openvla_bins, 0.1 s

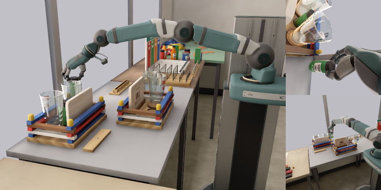R -320 -79 1312, -22 70 68, -89 14 -44, 34, tips 15 23 124, 24 72 125, 6 72 125. Base. Camera 1312, 1 -95 -32

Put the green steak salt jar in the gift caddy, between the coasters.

130 112 122 128 128 128 52 128 128 128 128 128 128 128 128 128 128 128 128
